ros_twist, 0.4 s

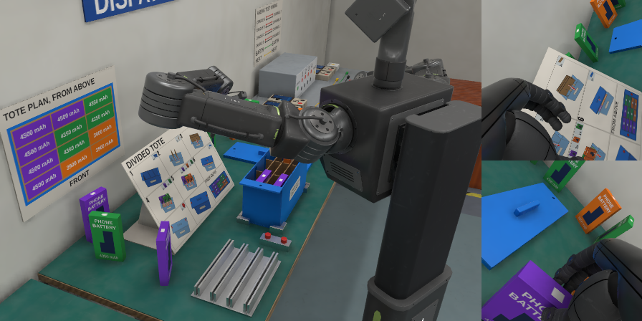R 571 -443 142, 0 0 -100, 79 61 0, 17, tips 13 24 104, 20 53 105, 5 53 105, -8 34 48, -17 33 45. L 484 198 303, 0 0 -100, -97 26 0, 36, tips 12 -15 105, 20 -63 105, 6 -64 106, -8 -33 55, -18 -33 50. Base. Camera -526 841 839, 71 -53 -47, -59 -80 2

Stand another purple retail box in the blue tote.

right_twist: {linear: {x: 0.001, y: 0.000, z: 0.054}, angular: {x: 0.00, y: 0.00, z: 0.00}}
right_gripper: {position: 0.002}
right_thumb: {thumb_x: 0.000, thumb_y: 0.000, thumb_z: 0.000}
right_index: {index_x: 0.000, index_y: 0.000, index_z: 0.000}
right_middle: {middle_x: 0.000, middle_y: 0.000, middle_z: 0.000}
right_ring: {ring_x: 0.000, ring_y: 0.000, ring_z: 0.000}
right_little: {little_x: 0.000, little_y: 0.000, little_z: 0.000}
left_twist: {linear: {x: 0.000, y: 0.000, z: 0.000}, angular: {x: 0.00, y: 0.00, z: 0.00}}
left_gripper: {position: 0.036}
left_thumb: {thumb_x: 0.000, thumb_y: 0.000, thumb_z: 0.000}
left_index: {index_x: 0.000, index_y: 0.000, index_z: 0.000}
left_middle: {middle_x: 0.000, middle_y: 0.000, middle_z: 0.000}
left_ring: {ring_x: 0.000, ring_y: 0.000, ring_z: 0.000}
left_little: {little_x: 0.000, little_y: 0.000, little_z: 0.000}
cmd_vel: {linear: {x: 0.000, y: 0.000}, angular: {z: 0.000}}
